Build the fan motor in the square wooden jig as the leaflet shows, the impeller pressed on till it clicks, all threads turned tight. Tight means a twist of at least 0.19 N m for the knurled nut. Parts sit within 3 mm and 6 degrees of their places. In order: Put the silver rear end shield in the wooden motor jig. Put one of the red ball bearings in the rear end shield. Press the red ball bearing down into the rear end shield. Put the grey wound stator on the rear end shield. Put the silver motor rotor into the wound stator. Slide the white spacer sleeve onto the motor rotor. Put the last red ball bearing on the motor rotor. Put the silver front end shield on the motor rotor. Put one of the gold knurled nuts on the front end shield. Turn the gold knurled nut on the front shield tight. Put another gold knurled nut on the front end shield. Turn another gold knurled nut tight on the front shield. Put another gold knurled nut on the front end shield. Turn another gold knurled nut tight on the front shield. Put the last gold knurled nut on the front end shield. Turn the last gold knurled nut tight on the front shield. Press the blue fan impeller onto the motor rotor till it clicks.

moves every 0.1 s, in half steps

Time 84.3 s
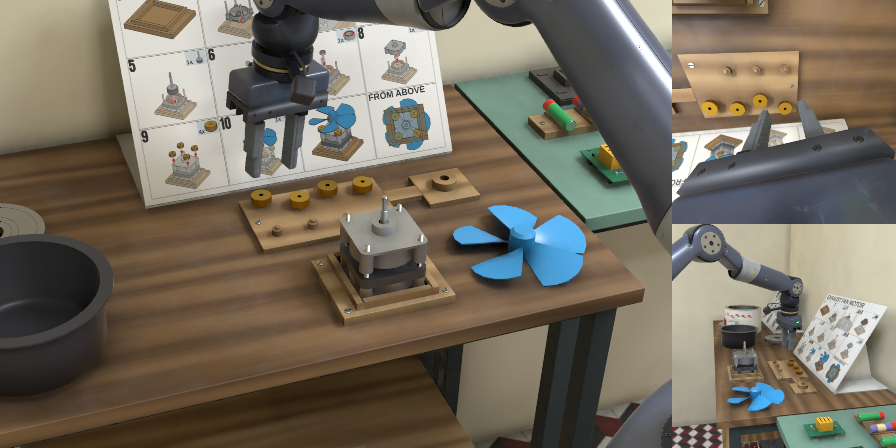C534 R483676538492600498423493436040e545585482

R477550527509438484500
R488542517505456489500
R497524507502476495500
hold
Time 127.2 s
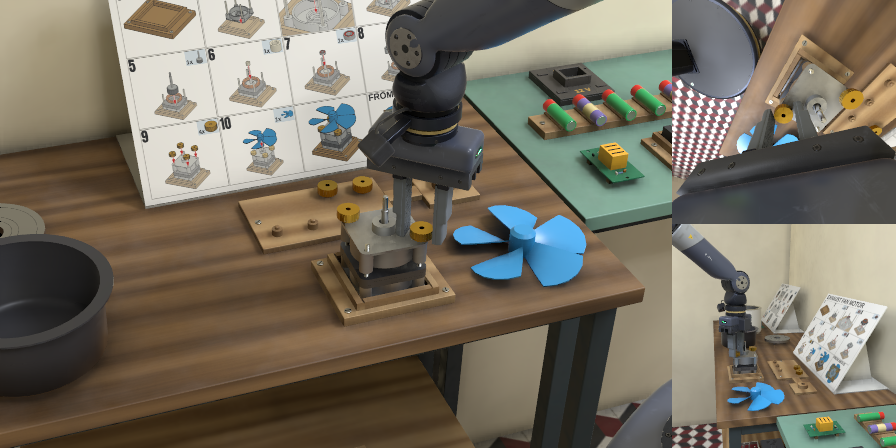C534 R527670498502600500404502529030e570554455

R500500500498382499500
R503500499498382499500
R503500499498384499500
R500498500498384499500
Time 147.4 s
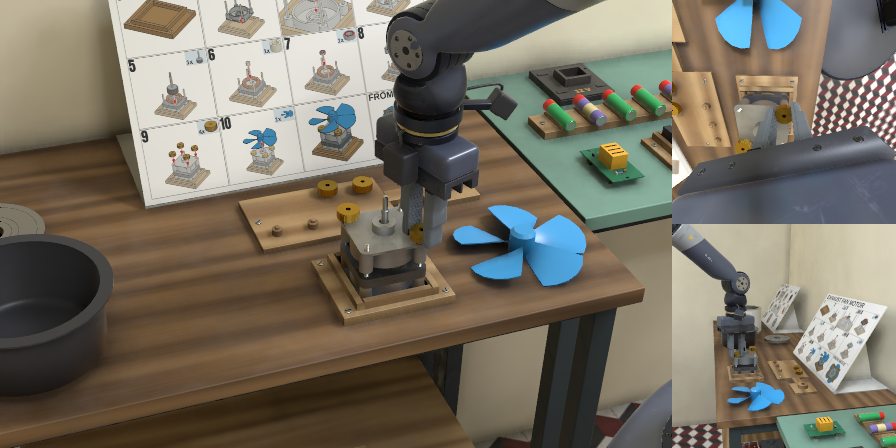C534 R527671498502600500553499415022e570554455

R498500499502608501500
R498498499502608501500
R498498499504608502500
R499500502504608502500
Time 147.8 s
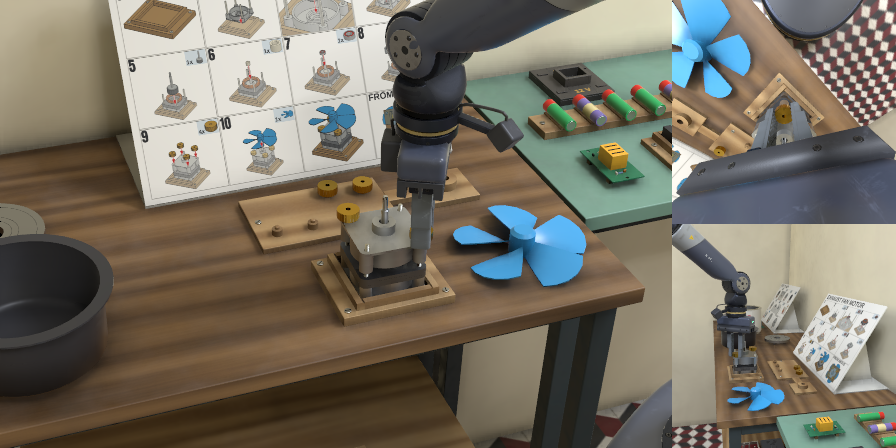C534 R527671498502600499474500403022e570555455

R499498502504608502500
R499498502504606502500
R499498502504608502500
R499498502502608501500
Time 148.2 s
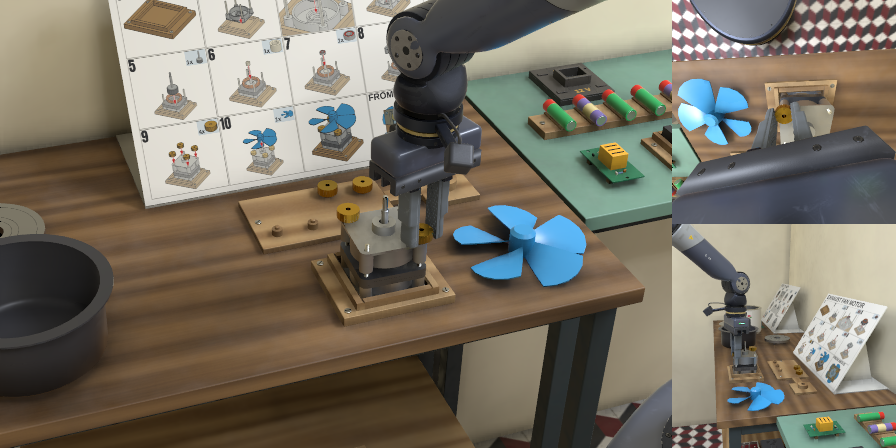C534 R527671498502600499412501453022e570554455

R499498502503606499500
R499498502503592499500
R499498502502578501500
R499498502502556501500
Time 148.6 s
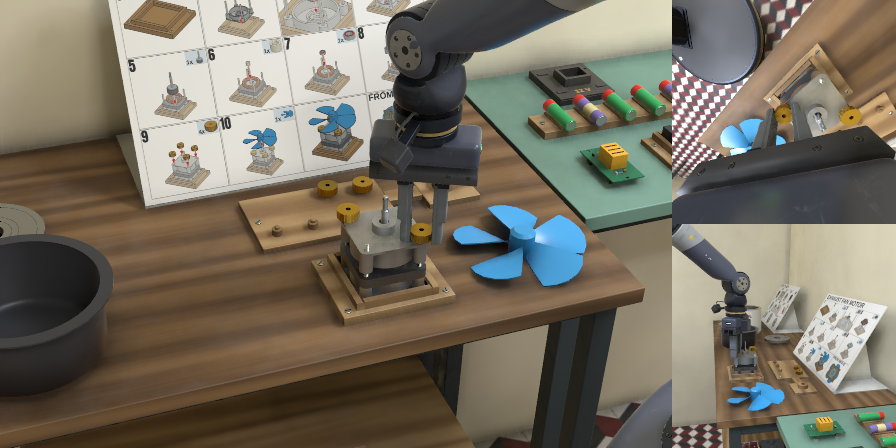C534 R527671498502600499402502520022e570555455

R500500500500500500500
hold
hold
hold
hold
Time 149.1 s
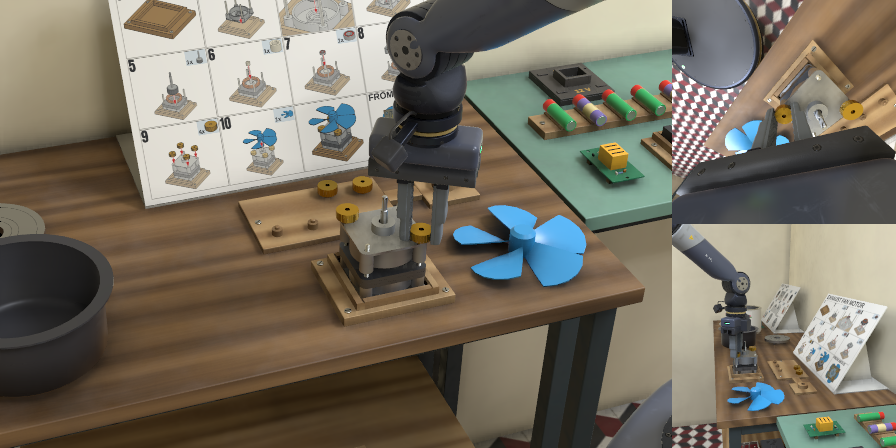C534 R527671498502600499402502522022e570555455

R501500498500502500500
R501500498500522500500
R503500499500542500500
R502500501500534500500
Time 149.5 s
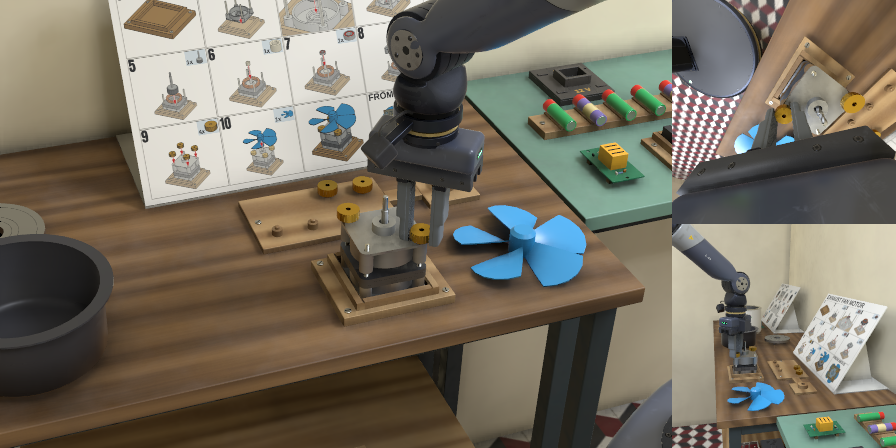C534 R527671498501600499408502538022e570554455

R502500501500516500500
hold
hold
R502500501500504500510
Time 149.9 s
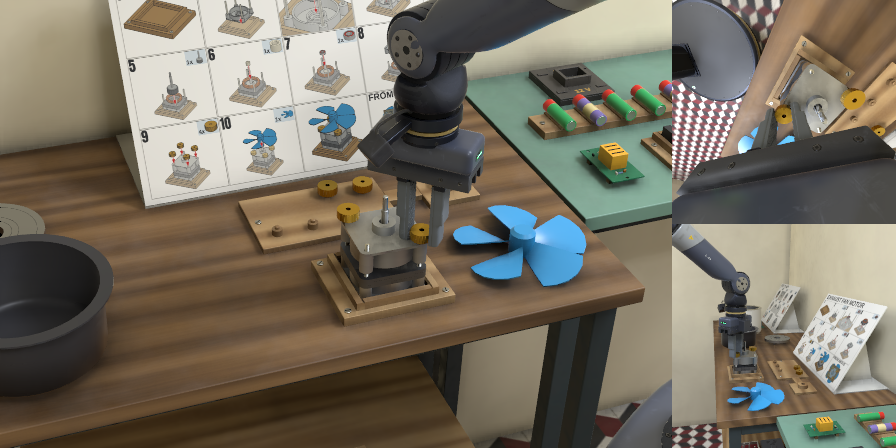C534 R527671498501600499409502541023e570554455

R502500501500502500509
hold
hold
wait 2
R501468498
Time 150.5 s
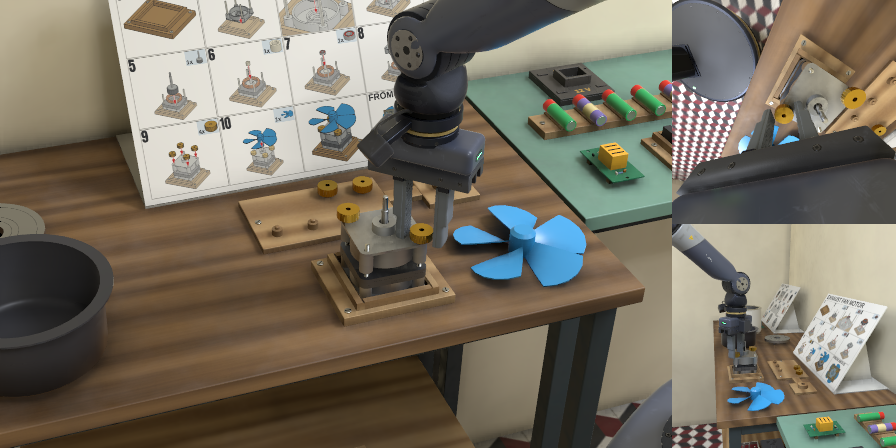C534 R527671498502600499409502542031e570554455

R499434502500498500500
R494418515500482500500
R485420535500462500500
R469458561500440500500
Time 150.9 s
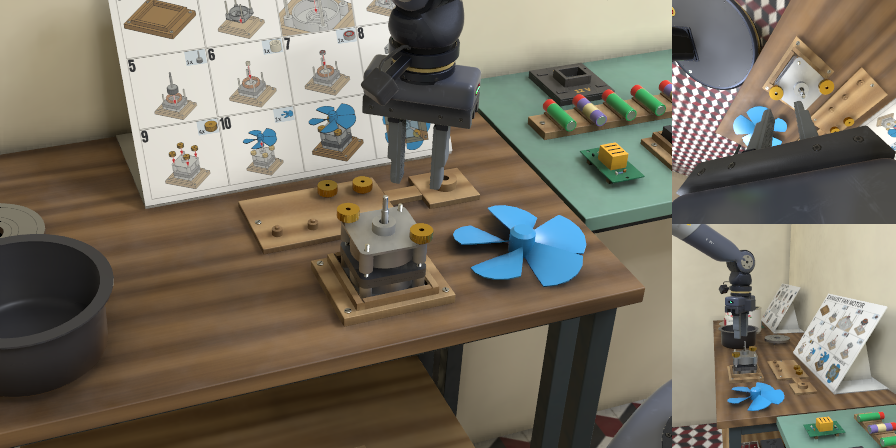C534 R524654504501600500402501522031e575552451

R457500584500420500500
R455528587500410500500
R459538583500408500509
R462544575499406502500
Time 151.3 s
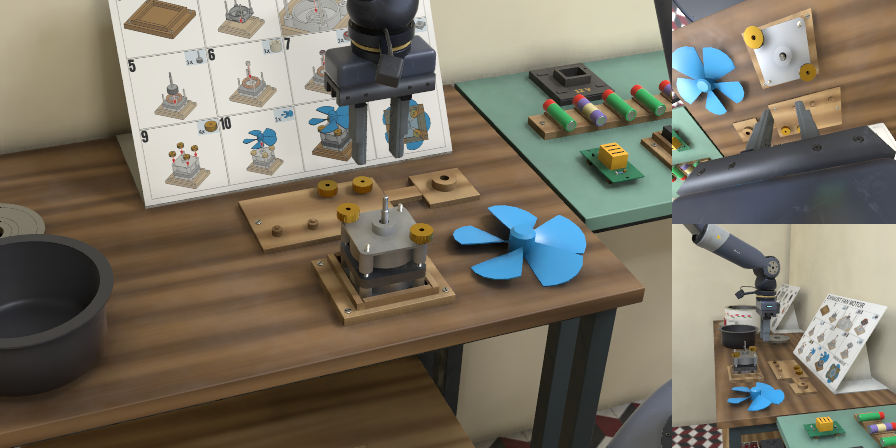C534 R514660522501600499410501456038e565560465

R461548573499406502500
R464550572502408501500
R464554572504408502500
R463560569501412503500
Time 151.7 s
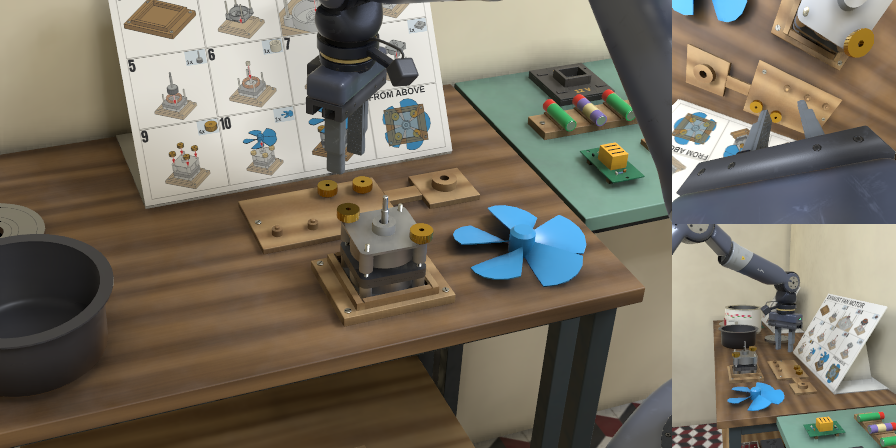C534 R506672538501600499460500408040e555574478

R465562563501422503500
R477556547502442501500
R487544529502462501500
R494524515502480501500
